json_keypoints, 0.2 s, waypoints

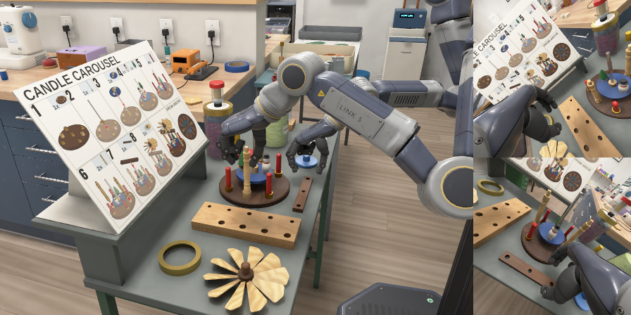R 387 11 862, 1 13 -99, 100 -5 1, 48, tips 15 15 124, 24 79 125, 7 78 125, -10 40 66, -22 39 59. L 512 230 993, 4 -2 -100, -98 22 -4, 29, tips 15 -25 124, 24 -69 125, 6 -69 125, -10 -40 66, -21 -39 59. Base. Camera 350 927 1380, 22 -85 -47, -97 -23 -2
{"right": {"points": [385.7, -5.1, 981.3, 353.2, 12.5, 862.2, 420.9, 9.3, 862.5], "thumb": [15.0, 15.4, 124.1], "index": [23.9, 78.5, 125.3], "middle": [6.6, 77.9, 125.2], "ring": [-10.1, 40.2, 65.8], "little": [-21.6, 39.1, 59.2]}, "left": {"points": [508.1, 232.8, 1113.3, 488.8, 235.3, 992.4, 536.1, 224.8, 994.4], "thumb": [14.6, -25.4, 124.1], "index": [23.9, -68.9, 125.2], "middle": [5.8, -68.9, 124.8], "ring": [-10.2, -40.5, 66.0], "little": [-21.1, -39.3, 59.3]}, "base": [0.0, 0.0, 0.000]}

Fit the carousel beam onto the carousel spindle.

{"right": {"points": [385.7, -6.5, 966.0, 353.2, 13.1, 847.2, 421.0, 6.9, 847.1], "thumb": [15.4, 15.8, 124.1], "index": [23.8, 78.7, 125.3], "ring": [-10.2, 40.2, 65.9], "little": [-20.9, 39.4, 58.9]}, "left": {"points": [508.2, 232.1, 1112.4, 488.8, 235.1, 991.5, 536.2, 224.7, 993.4], "thumb": [14.7, -25.3, 124.2], "index": [23.9, -69.0, 125.1], "little": [-21.5, -39.3, 58.6]}, "base": [0.1, 0.0, 0.000]}
